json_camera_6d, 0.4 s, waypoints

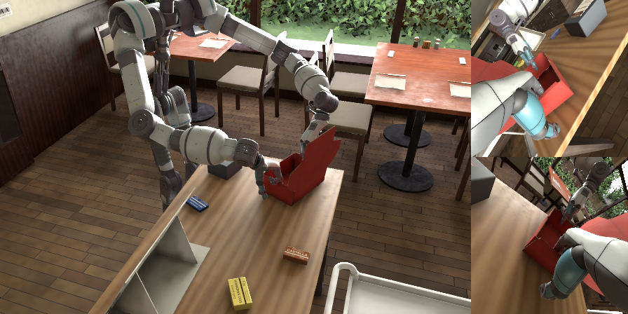R 146 130 1725, 20 89 40, 68 -42 60, 52, tips 20 12 152, 20 115 153, 9 54 93. L 344 3 1910, 18 91 38, 68 -39 62, 43, tips 21 -19 153, 19 -110 154, 9 -54 93. Base. Camera 1111, -1 -84 -54
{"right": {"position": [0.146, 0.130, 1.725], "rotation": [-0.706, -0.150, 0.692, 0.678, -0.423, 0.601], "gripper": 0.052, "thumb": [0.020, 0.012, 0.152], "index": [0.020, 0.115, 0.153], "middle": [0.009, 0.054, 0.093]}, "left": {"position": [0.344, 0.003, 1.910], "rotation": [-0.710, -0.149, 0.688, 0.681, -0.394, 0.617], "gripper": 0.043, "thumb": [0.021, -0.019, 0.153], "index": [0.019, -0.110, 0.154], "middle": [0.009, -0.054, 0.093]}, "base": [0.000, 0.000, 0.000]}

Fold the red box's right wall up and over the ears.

{"right": {"position": [0.141, 0.136, 1.722], "rotation": [-0.705, -0.154, 0.692, 0.682, -0.412, 0.604], "gripper": 0.037, "thumb": [0.019, 0.012, 0.152], "index": [0.024, 0.082, 0.151], "middle": [0.009, 0.054, 0.094]}, "left": {"position": [0.350, 0.003, 1.917], "rotation": [-0.712, -0.151, 0.686, 0.678, -0.403, 0.615], "gripper": 0.027, "thumb": [0.021, -0.020, 0.153], "index": [0.024, -0.074, 0.151], "middle": [0.009, -0.054, 0.092]}, "base": [0.000, 0.000, -0.001]}
